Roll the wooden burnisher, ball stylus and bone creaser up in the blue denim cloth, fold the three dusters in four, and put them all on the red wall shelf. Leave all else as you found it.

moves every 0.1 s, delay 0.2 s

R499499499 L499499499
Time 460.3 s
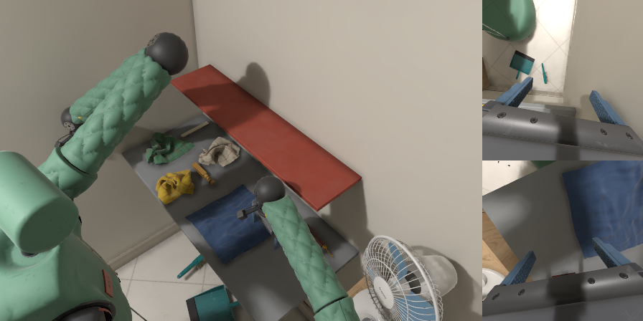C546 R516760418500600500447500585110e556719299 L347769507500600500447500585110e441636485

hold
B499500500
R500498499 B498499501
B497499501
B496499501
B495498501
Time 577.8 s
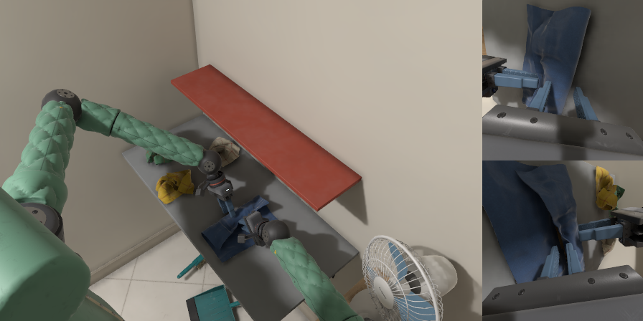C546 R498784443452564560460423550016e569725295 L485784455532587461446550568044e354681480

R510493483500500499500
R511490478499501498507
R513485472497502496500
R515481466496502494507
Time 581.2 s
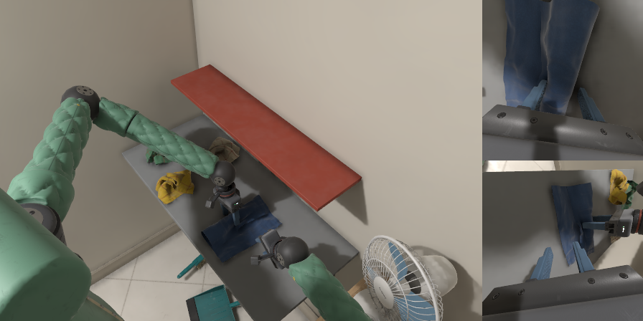C546 R513768412466576555452436560040e584707268 L487787452511598485438518576060e368679483

hold
hold
L500499499500500500497
hold
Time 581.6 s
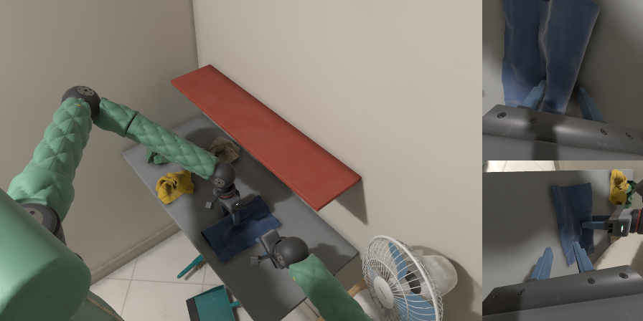C546 R513768412466576555452436559040e584707268 L486788452511598486438517577060e369680483

hold
L500498499500500500497
hold
L500498499500500500497
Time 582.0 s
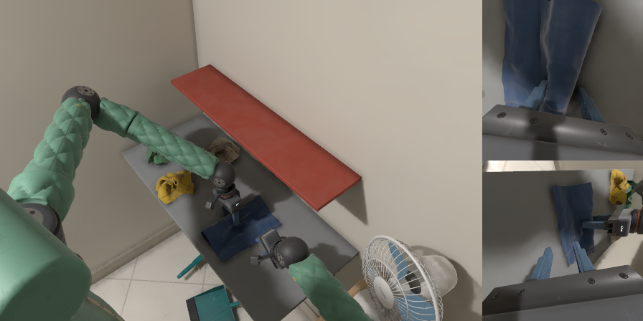C546 R513768412466576555452436560040e584707268 L487788452511598486438518577057e369680483

hold
L499498499501500500497
hold
L500499498500500500497
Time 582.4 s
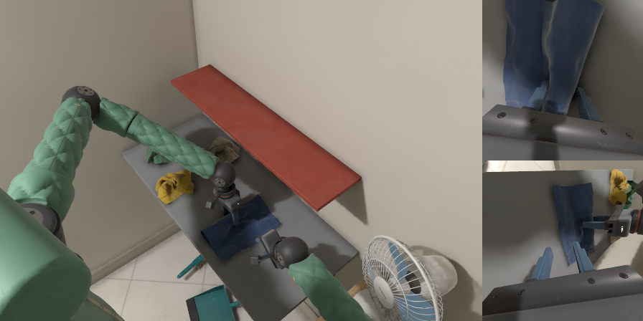C546 R513768412466576555452436559040e584707268 L487788452511598486438518577051e369680483

L500499499
L500499499500500500497
hold
L499499498500500501497
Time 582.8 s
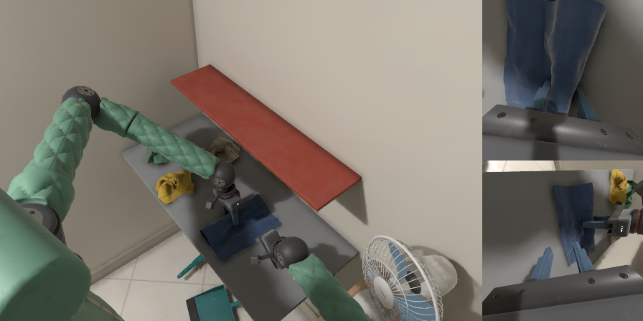C546 R513768412466576555452436559040e584707268 L487788452511598486438518577046e369680483

hold
L499499499500500500497
hold
hold
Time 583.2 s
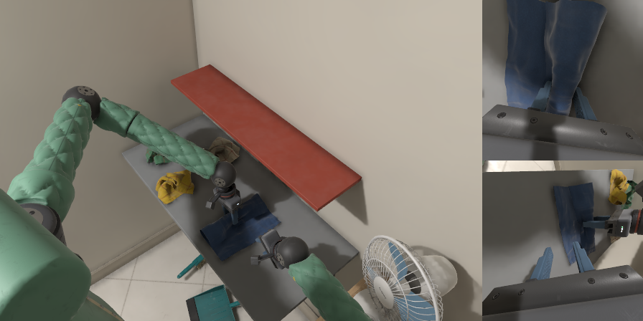C546 R513768412466576555452436559040e584707268 L487788452510598486438517577041e369680483

L500499499
hold
hold
hold
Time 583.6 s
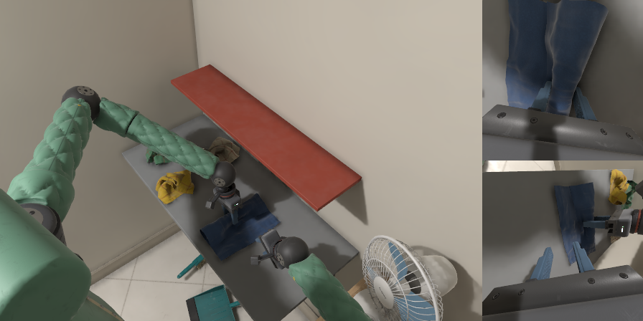C546 R513768412466576555452436559040e584707268 L487787452511598486438518577041e369680483

hold
hold
hold
hold
hold
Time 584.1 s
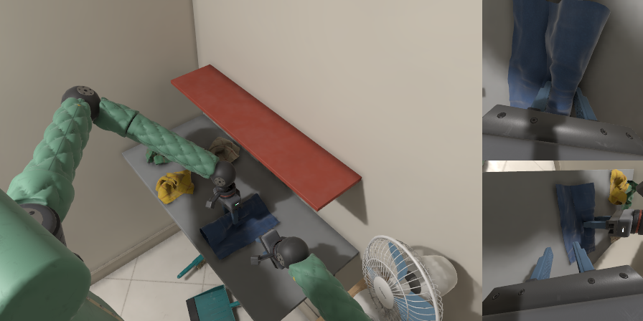C546 R513768412466576555452436560040e584707268 L487787452511598486438518577041e369680483

hold
hold
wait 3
R499498497500500499500 L499500499503500502500
R498498494500498498500 L499499499505500503500
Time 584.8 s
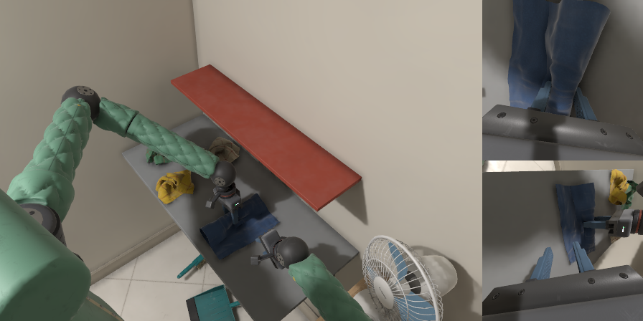C546 R513768412466576555452436559040e584707268 L487787452511598486438518577042e369680483

R497498489501496495500 L499499498506500505500
R495498485501495493500 L500499498507500505507
R493497481501493491500 L500499498508500506500
R492496480501492490500 L500499499508500506500
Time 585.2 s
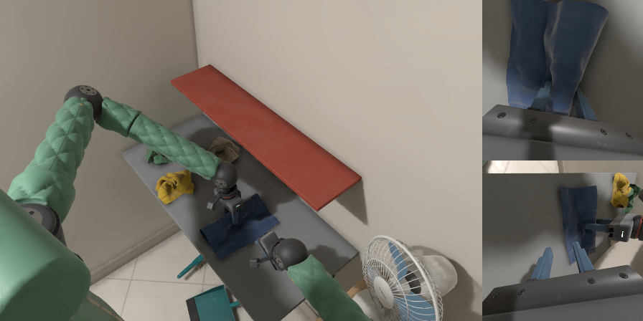C546 R513768409468578555447438557040e584706267 L487787452507599491438511577042e371679483

R492496479501492489500 L500499499508500507507
R492497479501492490500 L500498498508500507500
R492497478501492490500 L500496498509500507500
R492496478501492489500 L500495497510500507500e528496501
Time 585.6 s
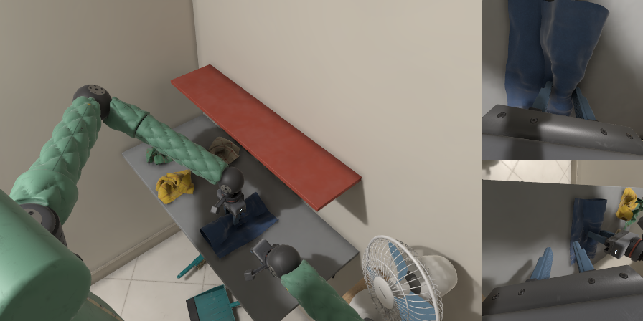C546 R510767401474581553432446550040e586703265 L487786452498600502437497578039e377679484

R492496478501491489500 L501495497510500507507
R492497479501491490500 L501495497510500508500
R492497479501492490500 L501496498510500508497
R492496479501492490500 L501496498510500508500
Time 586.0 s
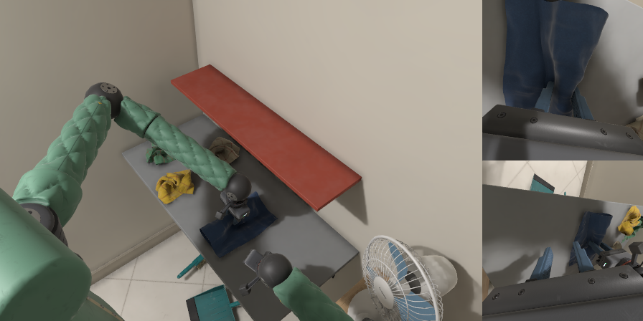C546 R507766393480583551419456539040e587699262 L487785451488598515438480576034e387677484

R492497479501492489500 L501496497510500508497
R493497480502492489500 L501496497510500507500
R493497481501492490500 L501497497510500507497
R494496483501493492500 L501497497510500508500e534501495
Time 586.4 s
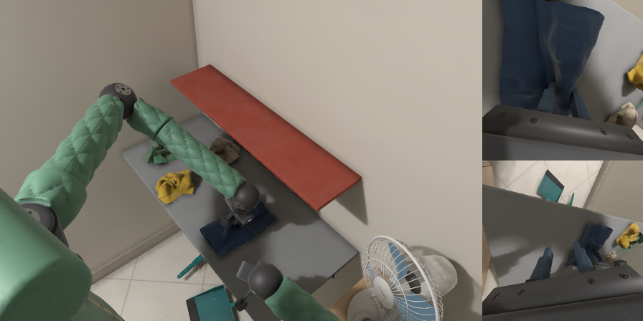C546 R504765385487585551409469529040e588696260 L488784450476593529442463572028e397677484

R495497488501496495500 L501498497509500508497
R497499492500498497500e501495501 L501498497509500507500
R499499497500499498500 L500498498509500507497
L500498498509500507500
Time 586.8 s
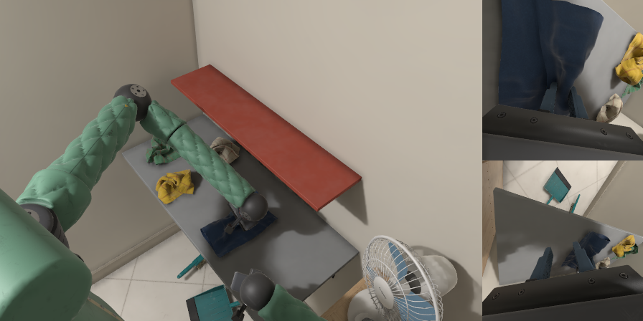C546 R502765379491585552405478521040e588694258 L489783450467585541447448566023e409677482

L501498497508500506497
R499499498 L501498497508500506500
L500498498507500505497
L501498498507500505500
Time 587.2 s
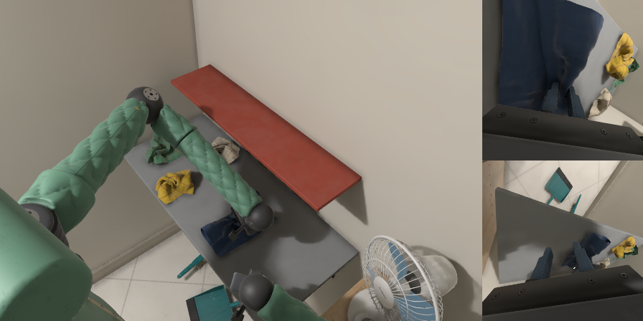C546 R502765379492585552404479520040e588693259 L489783449459576550452435559017e418678480

L501498498506500504497
L500498497505500504500e519501494
L499498498503500503497
L500498499
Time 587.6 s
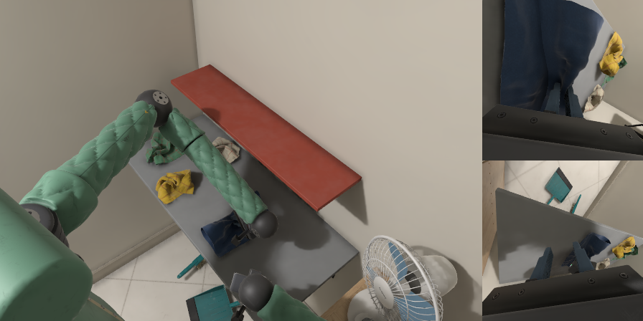C546 R502765378492585552404479520040e588693259 L490783448454568557457427553012e425679478

hold
hold
hold
hold
hold
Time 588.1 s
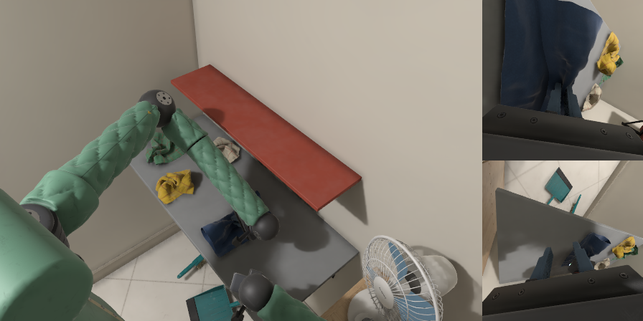C546 R502765378492585552404479520040e589693259 L490783448453567558458425552009e428679478

R499500499
hold
hold
hold
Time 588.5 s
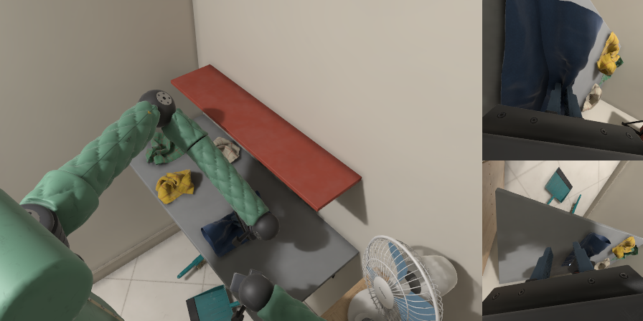C546 R502765378492585552404479520040e588693259 L490783448453567558458425552009e428679478

L499499499499500499500
L499498500498500497500
L498498500495500495500
L498498501492500494500
L497497502490500492500
